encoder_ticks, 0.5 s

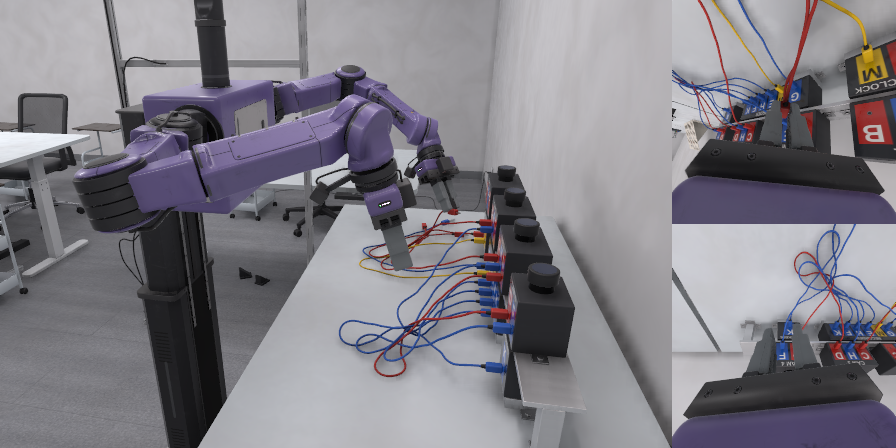R joints 83 81 108 110 -60 -102 47, 505 -377 1113, 29 7 -95, -25 97 0, 26. L joints 105 51 62 103 -73 -41 11, 585 133 1023, 40 -47 -79, 76 65 -1, 13. Torso joints 828. Base. Camera 561 -1086 1446, -20 91 -37, 98 21 -1
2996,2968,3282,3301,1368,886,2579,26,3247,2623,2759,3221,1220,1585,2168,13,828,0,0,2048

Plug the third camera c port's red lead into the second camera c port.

2994,2969,3281,3301,1366,889,2576,26,3380,2232,2628,3116,1120,1451,3012,0,829,0,0,2048
